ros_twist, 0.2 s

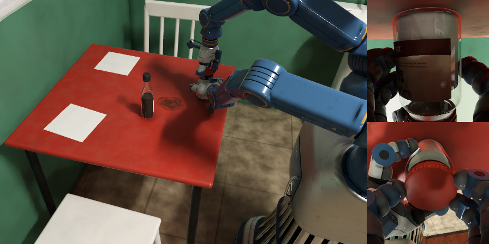R 526 -335 858, 0 -2 -100, -31 -95 2, 45, tips 0 -33 115, 17 34 117, -15 34 117. L 522 -330 791, 37 -84 -41, 92 40 0, 57, tips 0 42 116, 16 -39 117, -15 -38 117. Camera 410 752 1558, 13 -73 -67, -97 -22 5

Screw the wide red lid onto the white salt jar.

right_twist: {linear: {x: 0.004, y: -0.003, z: -0.001}, angular: {x: 0.00, y: 0.00, z: -1.61}}
right_gripper: {position: 0.030}
right_thumb: {thumb_x: 0.000, thumb_y: 0.000, thumb_z: 0.000}
right_index: {index_x: 0.000, index_y: 0.000, index_z: 0.000}
right_middle: {middle_x: 0.000, middle_y: 0.000, middle_z: 0.000}
left_twist: {linear: {x: 0.000, y: 0.000, z: 0.000}, angular: {x: 0.00, y: 0.00, z: 0.00}}
left_gripper: {position: 0.043}
left_thumb: {thumb_x: 0.000, thumb_y: 0.000, thumb_z: 0.000}
left_index: {index_x: 0.000, index_y: 0.000, index_z: 0.000}
left_middle: {middle_x: 0.000, middle_y: 0.000, middle_z: 0.000}
